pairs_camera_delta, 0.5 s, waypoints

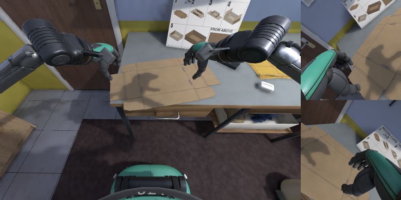R 157 -119 424, -6 42 90, -28 -88 39, 54, tips 15 12 125, 21 82 126, 4 82 125, -12 82 122, -28 85 109. L -142 -116 426, 4 41 91, -26 89 -38, 55, tips 15 -12 125, 21 -82 125, 4 -82 125, -13 -82 122, -28 -84 109. Base. Head 0 44. Camera 1218, 0 -56 -83

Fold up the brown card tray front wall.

R: position x=-3 y=-8 z=+22 rotation rx=+0.4 ry=-7.5 rz=-10.3 grip=-18 thumb thumb_x=+1 thumb_y=+17 thumb_z=-2 index index_x=+0 index_y=-10 index_z=-1 middle middle_x=+0 middle_y=-7 middle_z=-1 ring ring_x=+0 ring_y=-8 ring_z=+0 little little_x=+0 little_y=-7 little_z=+0 | L: position x=+25 y=+23 z=+3 rotation rx=+4.4 ry=+0.0 rz=-1.8 grip=+1 thumb thumb_x=+0 thumb_y=+0 thumb_z=+0 index index_x=+0 index_y=+0 index_z=+0 middle middle_x=+0 middle_y=+0 middle_z=+0 ring ring_x=+0 ring_y=+0 ring_z=+0 little little_x=+0 little_y=+0 little_z=+0 | base forward=+0 left=+0 turn_left=+0.0
